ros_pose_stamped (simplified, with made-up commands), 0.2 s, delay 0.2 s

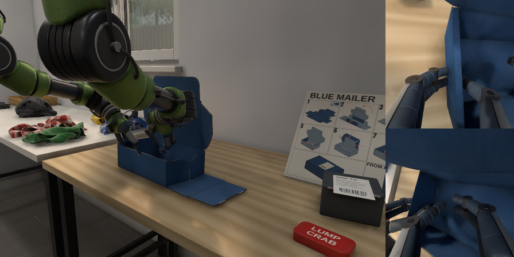R 482 74 86, 37 49 -79, 31 -87 -39, 12, tips 0 -15 145, 12 14 147, -12 14 147. L 453 182 43, 38 -19 -91, -11 -98 16, 6, tips 0 15 143, 12 -9 144, -12 -8 144. Base. Camera -72 -619 330, 70 68 -21, 70 -72 1
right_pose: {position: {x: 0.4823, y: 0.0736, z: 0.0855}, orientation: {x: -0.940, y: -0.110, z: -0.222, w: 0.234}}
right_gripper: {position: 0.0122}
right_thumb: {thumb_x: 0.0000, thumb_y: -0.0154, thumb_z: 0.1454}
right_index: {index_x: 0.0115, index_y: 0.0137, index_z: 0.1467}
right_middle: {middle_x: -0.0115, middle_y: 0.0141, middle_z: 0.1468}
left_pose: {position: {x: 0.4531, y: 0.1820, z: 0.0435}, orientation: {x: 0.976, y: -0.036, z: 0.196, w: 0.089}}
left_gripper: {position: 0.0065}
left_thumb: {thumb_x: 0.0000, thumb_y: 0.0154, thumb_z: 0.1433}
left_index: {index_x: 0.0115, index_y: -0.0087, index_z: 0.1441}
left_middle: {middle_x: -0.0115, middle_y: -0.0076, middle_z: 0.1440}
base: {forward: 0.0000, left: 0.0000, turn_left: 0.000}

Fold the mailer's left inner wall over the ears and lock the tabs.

right_pose: {position: {x: 0.4942, y: 0.1198, z: 0.0524}, orientation: {x: -0.924, y: -0.051, z: -0.208, w: 0.317}}
right_gripper: {position: 0.0123}
right_thumb: {thumb_x: 0.0000, thumb_y: -0.0157, thumb_z: 0.1455}
right_index: {index_x: 0.0115, index_y: 0.0140, index_z: 0.1468}
right_middle: {middle_x: -0.0115, middle_y: 0.0139, middle_z: 0.1470}
left_pose: {position: {x: 0.4532, y: 0.1820, z: 0.0435}, orientation: {x: 0.976, y: -0.036, z: 0.195, w: 0.091}}
left_gripper: {position: 0.0000}
left_thumb: {thumb_x: 0.0000, thumb_y: -0.0070, thumb_z: 0.1317}
left_index: {index_x: 0.0115, index_y: 0.0087, index_z: 0.1360}
left_middle: {middle_x: -0.0115, middle_y: 0.0061, middle_z: 0.1373}
base: {forward: 0.0002, left: -0.0002, turn_left: 0.000}
